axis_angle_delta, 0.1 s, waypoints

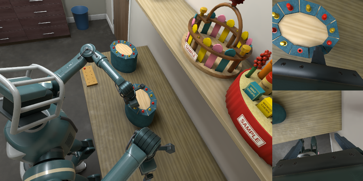R 384 -288 413, 0 0 -100, 0 -100 0, 110. L 517 85 189, 34 0 -94, 0 -100 0, 0. Base. Camera 263 -437 1080, 26 56 -79, 94 -33 7

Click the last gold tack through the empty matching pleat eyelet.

right position: 0.1 0.0 -0.1
left position: 0.4 0.0 -2.9; rotation: -0.04 -0.19 0.98 0.2
base: 0.0 0.1 0.0
